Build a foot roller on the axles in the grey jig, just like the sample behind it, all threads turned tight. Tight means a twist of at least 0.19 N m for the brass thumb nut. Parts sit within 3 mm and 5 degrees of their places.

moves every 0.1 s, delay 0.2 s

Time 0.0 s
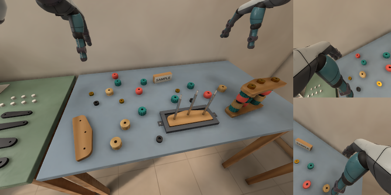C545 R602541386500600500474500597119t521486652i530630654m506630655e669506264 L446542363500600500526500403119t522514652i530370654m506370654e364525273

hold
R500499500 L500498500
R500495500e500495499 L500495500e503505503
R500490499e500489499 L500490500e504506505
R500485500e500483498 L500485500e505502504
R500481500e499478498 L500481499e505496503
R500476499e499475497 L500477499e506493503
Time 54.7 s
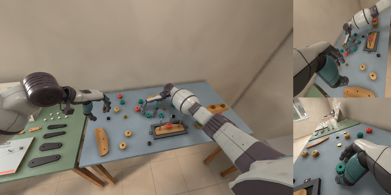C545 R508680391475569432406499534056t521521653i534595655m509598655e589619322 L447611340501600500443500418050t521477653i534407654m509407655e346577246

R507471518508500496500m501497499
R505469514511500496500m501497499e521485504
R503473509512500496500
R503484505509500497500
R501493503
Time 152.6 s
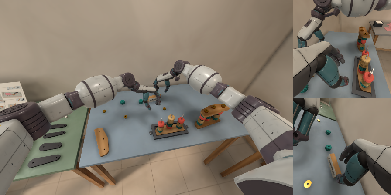C545 R535651431500600499409500542050t521523653i534593654m509593655e616594326 L514644383530588464425499434050t521477653i533407654m509407655e398581307

L445519535507475511500
L446519535506475512500
L446519536505475513500
L446520536504475513500e504499503
L447520537503475513500e510502506
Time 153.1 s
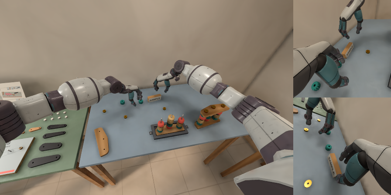C545 R534652431500600499409500542050t521523653i534593654m509593655e615594326 L484655403524597489461499408050t521477653i533407654m509407655e386574302

L450518536503477513500e516504510
L460516529501481512500e517505510
L471511521501486509500e515504509
L486506511501492505500
L495502504
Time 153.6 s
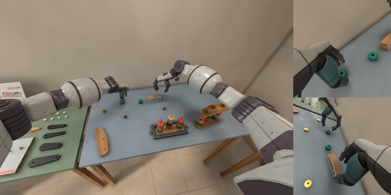C545 R534652431500600499409500542050t521523653i534593654m509593655e615594326 L457665421505600499502499400050t521477653i533407654m509407655e391575305

hold
hold
hold
hold
L500516500
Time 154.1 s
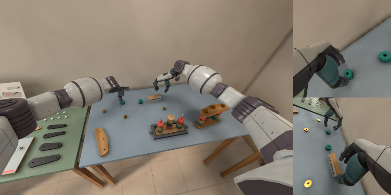C545 R534652431500600499409500542050t521523653i534593654m509593655e615594326 L453666425501600500509500400050t521477653i533407654m509407655e393576306

L500530500
L501536499
L500527501t500498500i500501500m500502500e509512501
L499515500t500495500i500505500m500505500
Lt500492500i500508500m500509500
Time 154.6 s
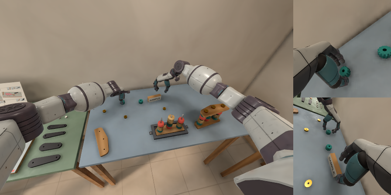C545 R534652431500600499409500542050t521523653i534593654m509593655e615594326 L453676424501600500509500400050t521477653i533407654m509407655e397581306

Lt500495500i500510500m500505500
Lt500497500i500504500m500505500
Lt500497500i500503500m500504500
Lt500492498i500503499m499505498
Lt501484496i499507498m499507497
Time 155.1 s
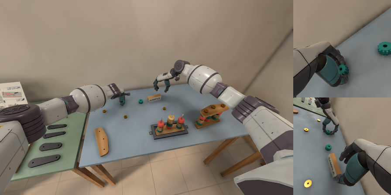C545 R534652431500600499409500542050t521523653i534593654m509593655e615594326 L453680424501600500509500400035t522471653i533416655m509414655e398582306

Lt502479495i499509498m499509497
Li499509498m500509497
Lt502479495i499511498m500511497
Lt501481495
Lt501482496i499510498m500510497
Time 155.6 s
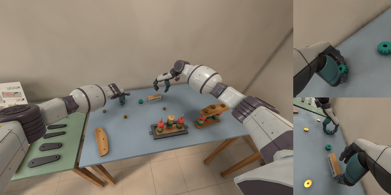C545 R534652431500600499409500542050t521523653i534593654m509593655e615594326 L453680424501600500509500400031t522468653i534417654m509416654e398582306

Lt501484496i499509498m500509497
L500498500t501485497i499507498m500508497
L501486500t501487497m499507498
L504471497500501500500t501488498i499506499m499506498
L513456489500502500500
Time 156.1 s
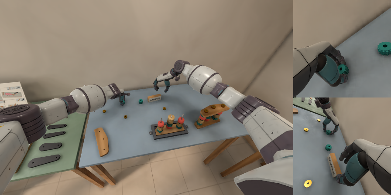C545 R534652431500600499409500542050t521523653i534593654m509593655e615594326 L453680424501600500509500400031t522468653i534417655m509417654e398582306

L521450479499504500500e481473497
L528446474499505500500e482470498
L531444472499505500500t501488497m500506498e484470499
L535449469499505500500t501489497i499505498e488474499
L537453467499506500500t501490498m500505499e491477500
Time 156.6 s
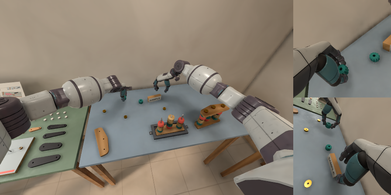C545 R534652431500600499409500542050t521523653i534593654m509593655e615594326 L461657417500600501505501400031t521469653i534417655m509417654e389571305

L541459463499507500500t501491498e496480502
L545470458498507500500t501487497i499506498m500506498e500486503
L549481455498508500500t501484496i498507498m500508497e505493505
L551490454499509500500i498508498e509498507
L552497453499509500500t502482496i499509498m500509497e513502509
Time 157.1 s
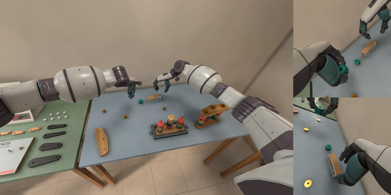C545 R534652431500600499409500542050t521523653i534593654m509593655e615594326 L481634398500600501493501400032t521469653i534417654m509417655e385560305

L553500453499508500500e517504511
L552500454499508500500t502481496i499510498e520504512
L551501454499508499500t502482496i498509498e523505513
L549500456499508499500e524506513
L544502459499508500500t501485496i499508498m500508497e525507512
